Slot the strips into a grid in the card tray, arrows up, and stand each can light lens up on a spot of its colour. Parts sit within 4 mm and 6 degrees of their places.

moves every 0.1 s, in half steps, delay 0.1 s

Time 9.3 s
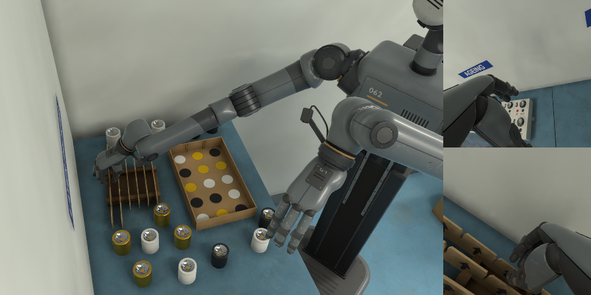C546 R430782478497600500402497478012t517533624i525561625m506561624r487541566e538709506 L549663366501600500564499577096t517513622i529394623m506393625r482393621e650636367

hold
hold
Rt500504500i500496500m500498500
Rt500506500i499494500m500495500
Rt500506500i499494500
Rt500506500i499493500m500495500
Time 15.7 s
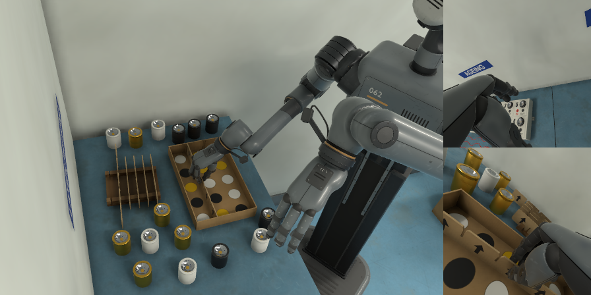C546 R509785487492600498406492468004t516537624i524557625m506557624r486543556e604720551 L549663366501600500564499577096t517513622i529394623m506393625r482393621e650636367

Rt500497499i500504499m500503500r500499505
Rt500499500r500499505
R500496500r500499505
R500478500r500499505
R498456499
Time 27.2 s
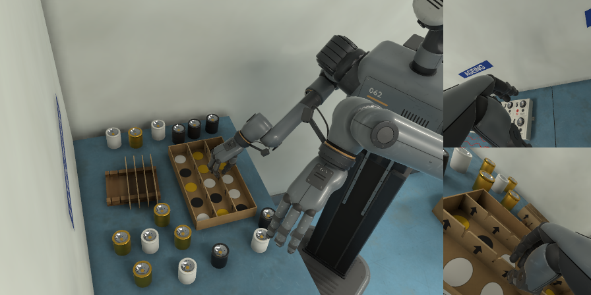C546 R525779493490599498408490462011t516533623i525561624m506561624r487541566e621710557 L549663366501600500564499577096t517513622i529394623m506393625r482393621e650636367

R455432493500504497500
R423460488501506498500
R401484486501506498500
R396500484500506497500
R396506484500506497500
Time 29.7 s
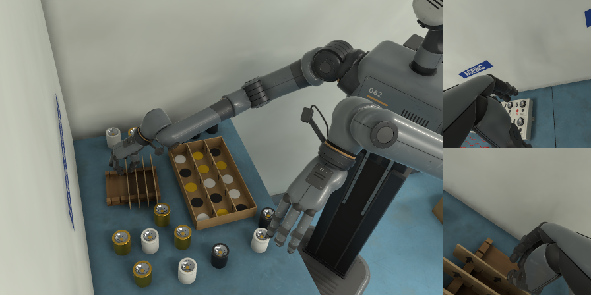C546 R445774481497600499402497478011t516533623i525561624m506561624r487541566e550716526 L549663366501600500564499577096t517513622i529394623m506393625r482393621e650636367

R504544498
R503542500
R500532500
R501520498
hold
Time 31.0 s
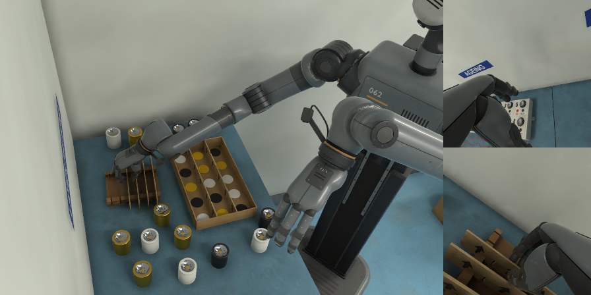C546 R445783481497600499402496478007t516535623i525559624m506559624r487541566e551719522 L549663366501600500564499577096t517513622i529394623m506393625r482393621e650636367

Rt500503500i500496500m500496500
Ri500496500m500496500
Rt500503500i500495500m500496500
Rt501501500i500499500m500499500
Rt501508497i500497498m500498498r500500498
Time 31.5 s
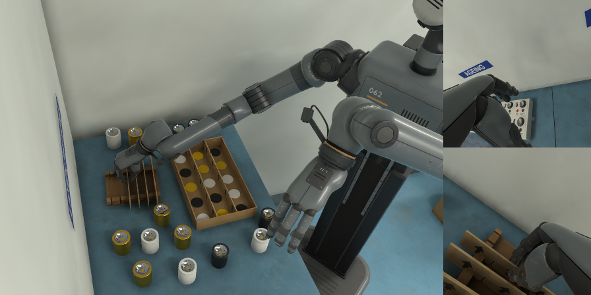C546 R445783481497600499402496478000t516537623i524554625m506554625r487541566e551718522 L549663366501600500564499577096t517513622i529394623m506393625r482393621e650636367

R500500500t502514495i500495497m500495497r500500497
Rt502514495i500494497m500494497
R500498500i499493498m500493497r500500497
R500492500r500500497
R500474500
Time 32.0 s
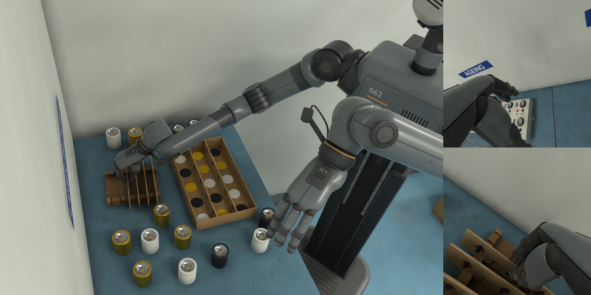C546 R445783481497600499402497478000t517539623i524554624m506554624r487541563e551718523 L549663366501600500564499577096t517513622i529394623m506393625r482393621e650636367

R500452500i499493497r500500497
R502424501
R508406506500502500500
R528418517500514500500r500501497
R550446527500526500500
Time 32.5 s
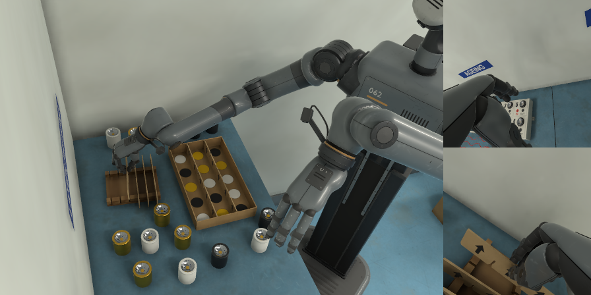C546 R446765482496600499402496480000t517539623i524554624m506553624r487541559e553716531 L549663366501600500564499577096t517513622i529394623m506393625r482393621e650636367

R559468531500534500500e546516536
R558486533499538502500
R557498532500538503500t501513495r500501499
R559504531502538501500
R559504531500538500500
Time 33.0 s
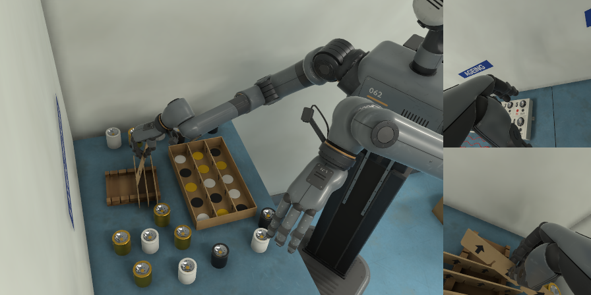C546 R462759490494600501401494512000t517539623i524554624m506554624r486542556e566722537 L549663366501600500564499577096t517513622i529394623m506393625r482393621e650636367

R558504530500538500500
R558504530502538501500
R558504530502538501500e540514501
R558504530502538501500
R558506530503538500500
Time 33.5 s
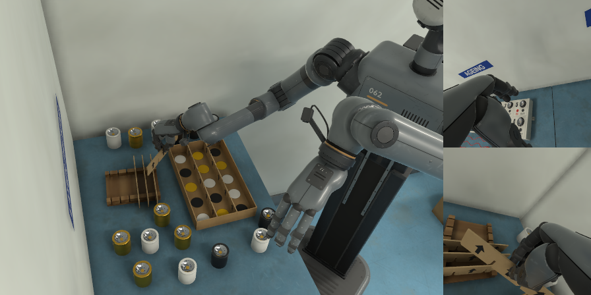C546 R477760499493600503412492546000t516539623i524554624m506554624r486543556e578727537 L549663366501600500564499577096t517513622i529394623m506393625r482393621e650636367

R561506530503538500500
R559504529502538501500
R558504530502538501500
R558506530503538500500
R558508530503538500500e533508490
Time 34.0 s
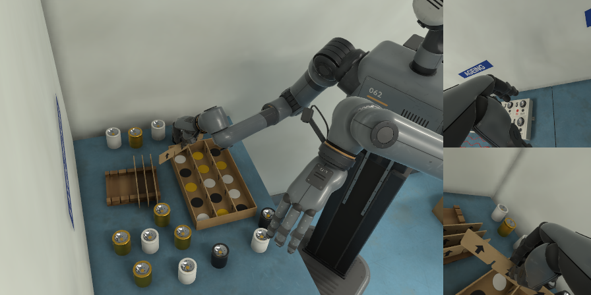C546 R491760507493600506431491571000t516539623i524554624m506554624r486543556e587730535 L549663366501600500564499577096t517513622i529394623m506393625r482393621e650636367

R558510530503538500500e533506490
R556520529503538500500e535508487
R551530525501534498500
R535540517501524498500
R514542508501512498500
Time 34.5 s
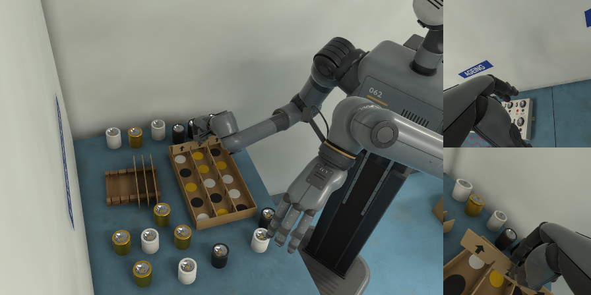C546 R507765515496599510461489591000t516539623i524554624m506554624r486543556e597732531 L549663366501600500564499577096t517513622i529394623m506393625r482393621e650636367

R502526501500504500500
R500510500
hold
hold
hold
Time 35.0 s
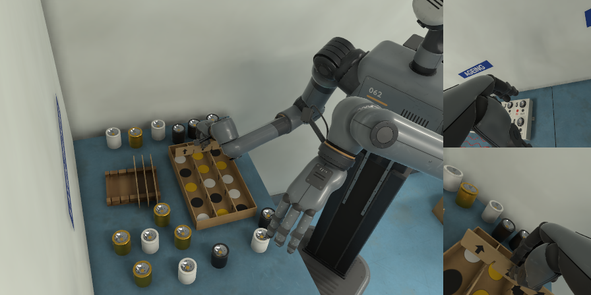C546 R508770516496599510464489593000t516539623i524554624m506554624r486543556e598732530 L549663366501600500564499577096t517513622i529394623m506393625r482393621e650636367

hold
R494504498498502499500
R490508497497502498500
R494512498
R498514499
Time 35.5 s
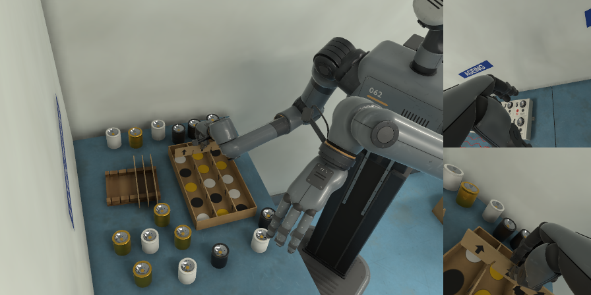C546 R507771515497600509465491593000t516539623i524554624m506554624r486543556e597733529 L549663366501600500564499577096t517513622i529394623m506393625r482393621e650636367

R500516500
R500518500
R501512498
hold
R500502500
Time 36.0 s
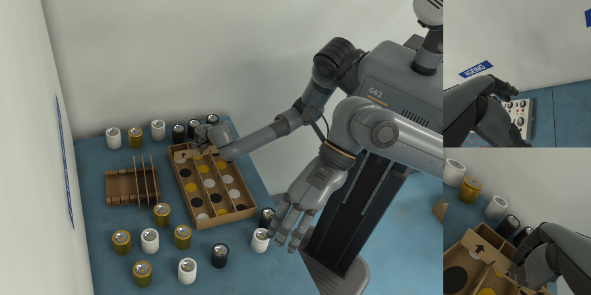C546 R507775515497600509465491593000t516539623i524554624m506554624r486543556e597733529 L549663366500600500564499577096t517513622i529394623m506393625r482393621e650636367

hold
hold
R500498500
R502496501499498502500
R502502501
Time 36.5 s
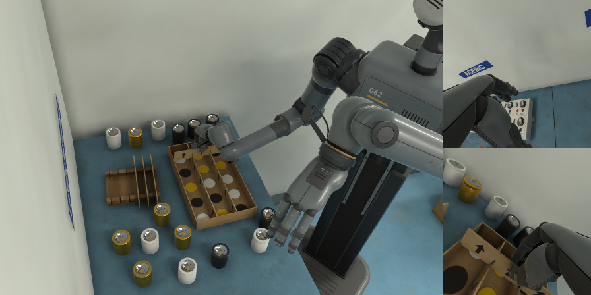C546 R507775515497600509465491593000t516539623i524554624m506554624r486543556e598733529 L549663366501600500564499577096t517513622i529394623m506393625r482393621e650636367

R503508500
hold
R500504500
hold
hold
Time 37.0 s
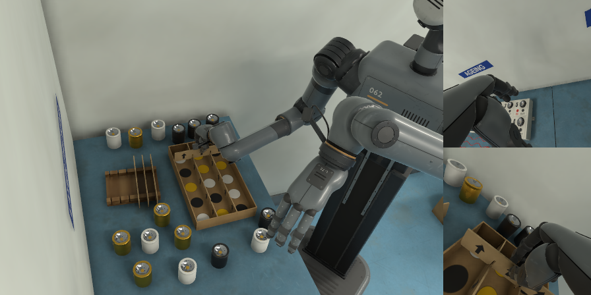C546 R507776515496600508464491593000t516539623i524554624m506554624r486543556e598733529 L549663366500600500564499577096t517513622i529394623m506393625r482393621e650636367

R502512501
R502522501
R500530500e496500505
R500532500e490496513
R499530502e493496509
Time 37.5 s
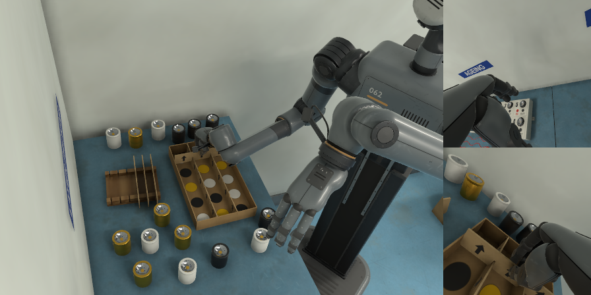C546 R507780515496600508464491593000t516539622i524554624m506554624r486543556e598733530 L549663366501600500564499577096t517513622i529394623m506393625r482393621e650636367

R500528500e496498502
R500520500
hold
hold
hold
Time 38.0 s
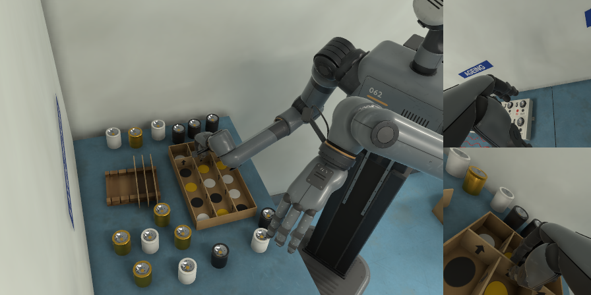C546 R507784515496600508464491593000t516539622i524554624m506554624r486543556e597732530 L549663366500600500564499577096t517513622i529394623m506393625r482393621e650636367

Rt502509497i500494498m500495498
Rt501503499i500498499m500498499
Rt500499500i500501500m500501500
Rt500499500i500501500
Rt500498500i500502500m500502500
Rt500498500i500503500m500503500
Rt500497500i500504500m500504500
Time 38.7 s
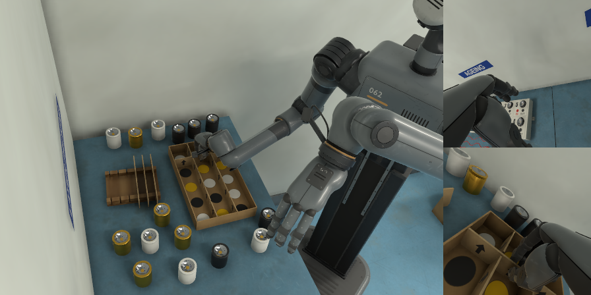C546 R507785515496600508464491593003t516537623i524556624m506556624r486543556e597732530 L549663366501600500564499577096t517513622i529394623m506393625r482393621e650636367

Ri500504500m500504500r500500501
Rm500503500r500499505
Rt500498500i500502500r500499506
R500496500r500499505
R500476500t501499500m500501500r500499505
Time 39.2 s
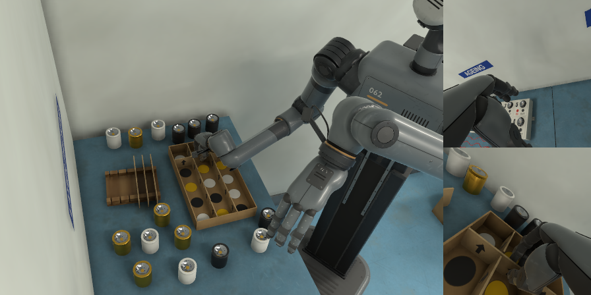C546 R507785515496600508464491593010t516533623i525561624m506560624r487541562e597732530 L549663366501600500564499577096t517513622i529394623m506393625r482393621e650636367

R500452500t501499501r500499505
R496430499500492500500
R491422495498480499500
R476440486498470499500e482488529
R462466478498464499500
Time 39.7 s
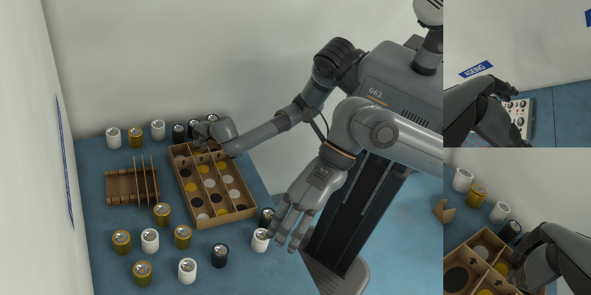C546 R504768514496600507452492587012t517532624i525561624m506561624r487540566e596731534 L549663366500600500564499577096t517513622i529394623m506393625r482393621e650636367

R453486473498462499500
R448494469500462500500
R448500469500462500500
R449504470498462499500
R449504470498462499500e465486516
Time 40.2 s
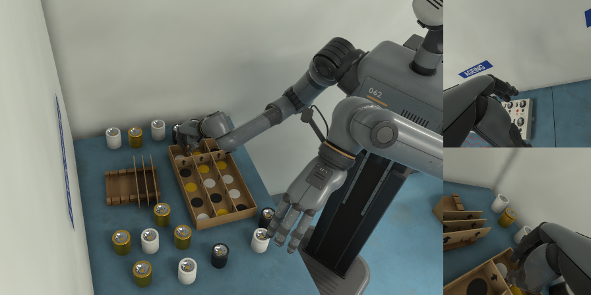C546 R492767506495600505426493567012t517532624i525561624m506561624r487541566e589729538 L549663366501600500564499577096t517513622i529394623m506393625r482393621e650636367

R451506472497464500500e465484516
R448506472497462500500
R448504472498462499500
R449504470498462499500
R449504470498462499500
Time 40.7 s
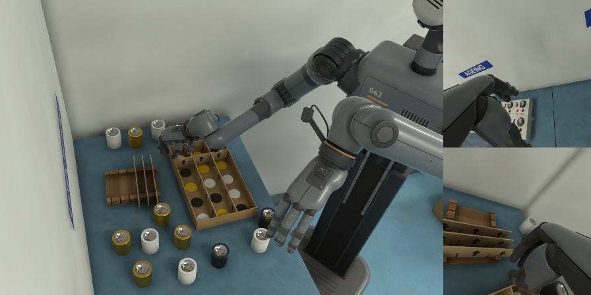C546 R478768498495600503407495538012t517532624i525561624m506561624r487541566e579725541 L549663366500600500564499577096t517513622i529394623m506393625r482393621e650636367

R448504469499462502500
R449506470499462502500
R449506470498462499500
R449504470498462499500
R446504468498462499500
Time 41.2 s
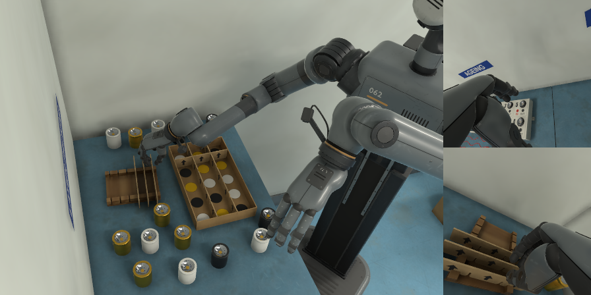C546 R463770489496600500400496499012t517532624i525561624m506561624r487541567e565719540 L549663366500600500564499577096t517513622i529394623m506393625r482393621e650636367

R445506467500464500500
R452504470500474500500
R460502476500486500500
R477502487
R494500495
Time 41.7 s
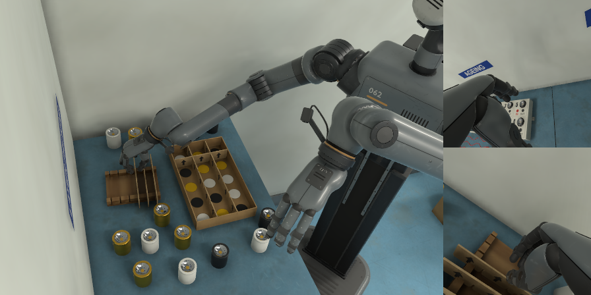C546 R452771483497600500402497479012t517532624i525561624m506561624r487541567e554715535 L549663366501600500564499577096t517513622i529394623m506393625r482393621e650636367

hold
hold
hold
hold
R502516501500498500500
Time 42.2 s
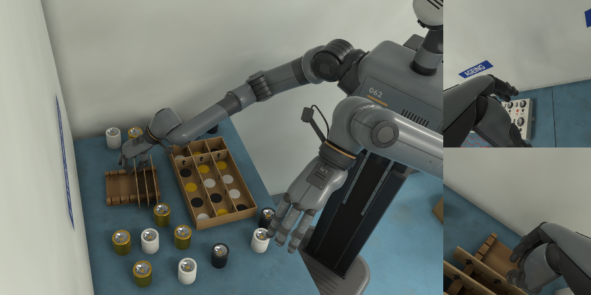C546 R452771482497600500402497479012t517532624i525561624m506561624r487541567e554715534 L549663366501600500564499577096t517513622i529394623m506393625r482393621e650636367

R506532502
R506542502e504506495
R504544501
R502538501
R502528501
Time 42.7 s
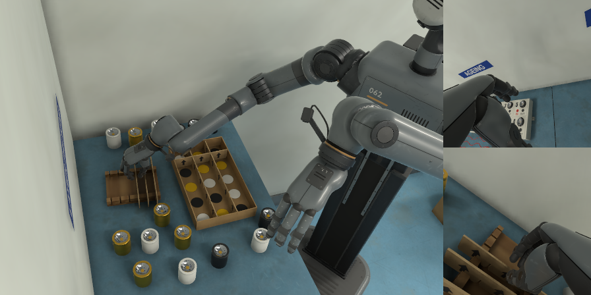C546 R452782483497600499402497478012t517532624i525561624m506561624r487541567e555717532 L549663366501600500564499577096t517513622i529394623m506393625r482393621e650636367

R500514500
hold
hold
hold
Rt500505500i500496500m500496500
hold
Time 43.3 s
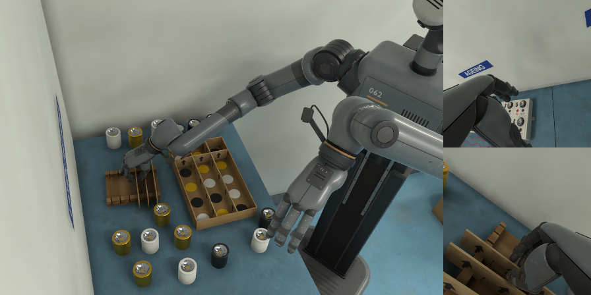C546 R452783483497600499402496478011t517533624i525560624m506560624r487541567e555718531 L549663366501600500564499577096t517513622i529394623m506393625r482393621e650636367

Rt500505500i500496500m500496500
Rt500505500i500495500m500496500
Rt500505500m500496500
Rt500503500i500495500m500496500
Rt500504498i500498499m500499499
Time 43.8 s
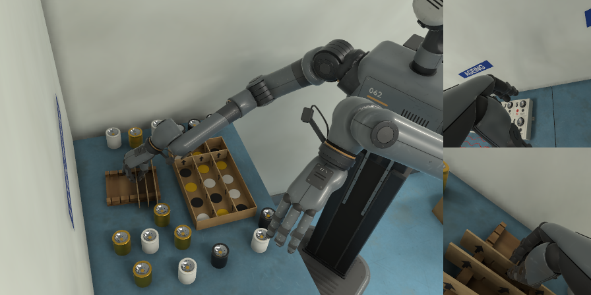C546 R452783483496600499402496478000t517538624i524555625m506555625r487541567e555718531 L549663366501600500564499577096t517513622i529394623m506393625r482393621e650636367

Rt501510496i500496498m500497498r500500498
Rt502516494i500494497m500495497r500500497
Rt502516494i499493497m500494497
Ri499492497r500500497
R500496500m500493497r500500497
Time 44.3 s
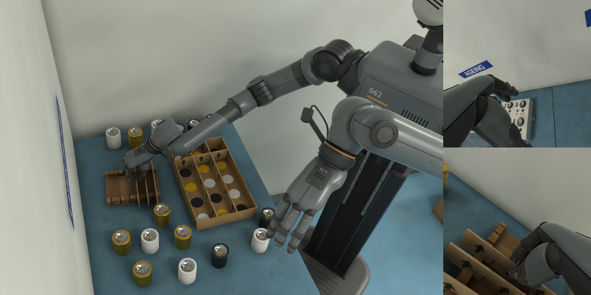C546 R452783483497600499402497478000t517540623i524555624m506555624r487541563e555718531 L549663366501600500564499577096t517513622i529394623m506393625r482393621e650636367

R500484500
R500464500r500500497
R500436500
R502410501
R518410496500492500500m500494497r500501497
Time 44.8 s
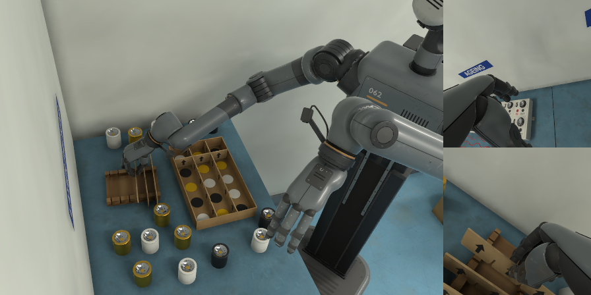C546 R452770483496600499402496478000t517540623i524555625m506555624r487541559e554714536 L549663366501600500564499577096t517513622i529394623m506393625r482393621e650636367

R542430492500480500500
R555456488499470502500
R555478488499464502500
R554492489500462500500r500501499
R555500488500462500500
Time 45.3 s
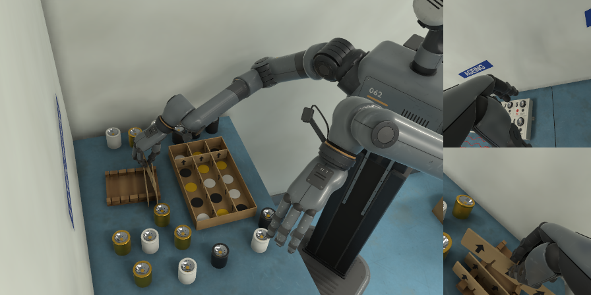C546 R466760480495600498412495453000t517540623i524555625m506555624r487542557e559708549 L549663366501600500564499577096t517513622i529394623m506393625r482393621e650636367

R554500486497462500500
R554500486497462500500
R553500488499462502500
R555502488499462502500
R553502488498462499500
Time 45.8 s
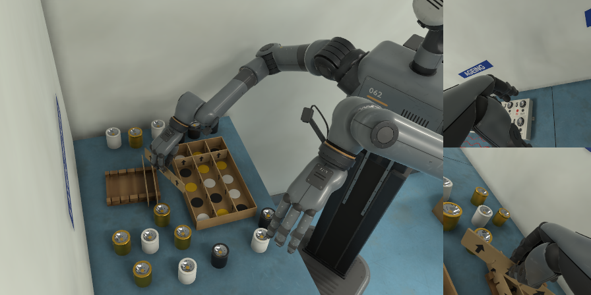C546 R481760476495600495434493425000t517540623i524555625m506555624r486543556e563700558 L549663366501600500564499577096t517513622i529394623m506393625r482393621e650636367

R553502488498462499500
R553502488499464502500
R554500486499464502500
R553500488498462499500
R553500488498462499500
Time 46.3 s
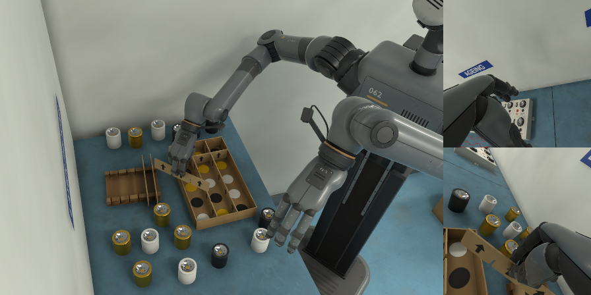C546 R496760473497600493465492407000t517540623i524555625m506555624r486543556e562691563 L549663366501600500564499577096t517513622i529394623m506393625r482393621e650636367

R553502488498462499500
R554502486498462499500
R554502486498462499500
R553502488498462499500
R553502488497462500500
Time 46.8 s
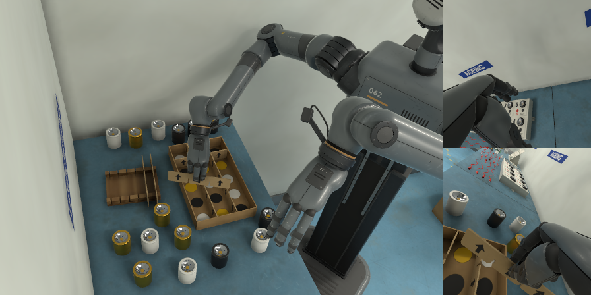C546 R510761469500600490499490400000t517540623i524555625m506555624r486543556e561688563 L549663366501600500564499577096t517513622i529394623m506393625r482393621e650636367

R554504486499462502500
R554512486500464500500
R553524488500464497500
R541534489498470499500
R522542494498482499500
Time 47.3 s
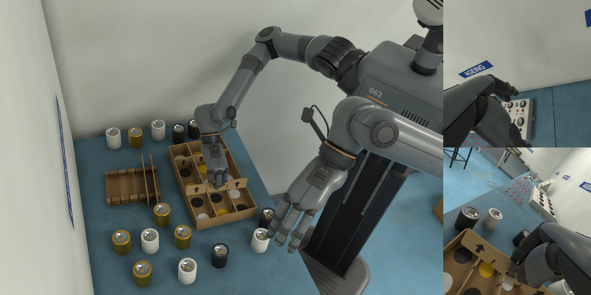C546 R523765466503599490530489405000t517540623i524555625m506555624r486543556e560690562 L549663366501600500564499577096t517513622i529394623m506393625r482393621e650636367

R508534499501492498500
R503516500500496500500
hold
hold
hold
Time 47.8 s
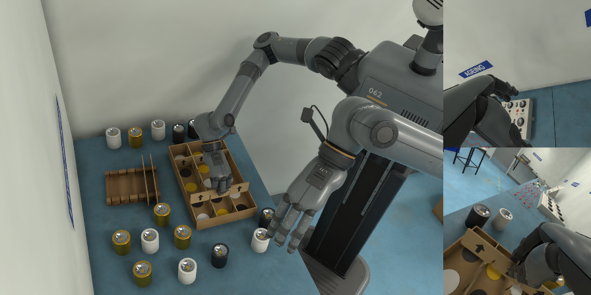C546 R525770466504599489536488407000t517540623i524555625m506555624r486543556e559693560 L549663366501600500564499577096t517513622i529394623m506393625r482393621e650636367

hold
R503504505503502500500
R507510511507502501500
R507514508
R505516504
R502518501
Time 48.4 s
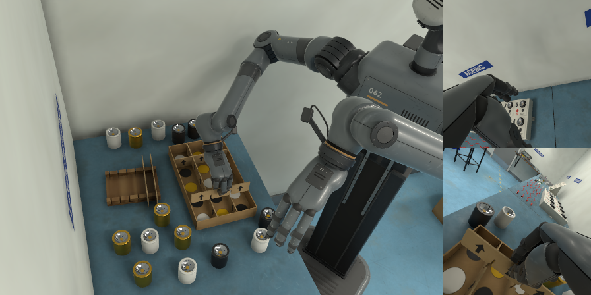C546 R526772467504600492535492407000t517540623i524555625m506555624r486543556e559693560 L549663366501600500564499577096t517513622i529394623m506393625r482393621e650636367

R500518500e497504495
R500512500
hold
hold
R500500500
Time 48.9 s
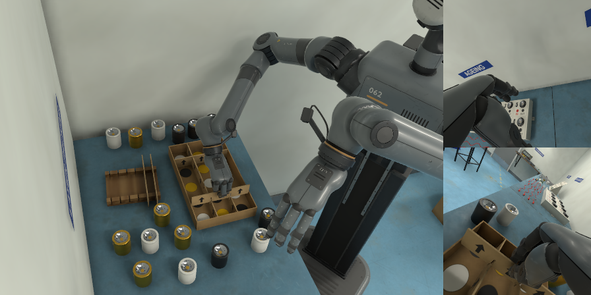C546 R526776468504600492535491407000t517540623i524555625m506555624r486543556e559694559 L549663366501600500564499577096t517513622i529394623m506393625r482393621e650636367

R500502500
R501510498500498500500
R501522496
R500530497
R500532500
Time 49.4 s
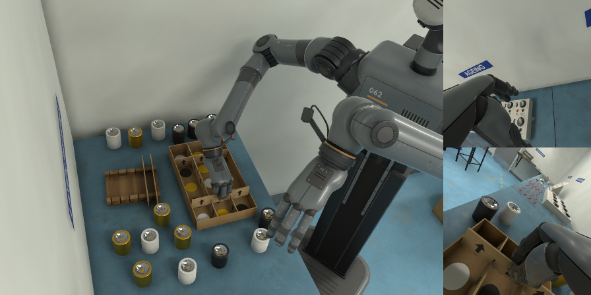C546 R526779467504600492536491407000t517540623i524555625m506555624r486543556e559695558 L549663366501600500564499577096t517513622i529394623m506393625r482393621e650636367

R502532501t503514495
R502526501
R503516500
R500506500
hold
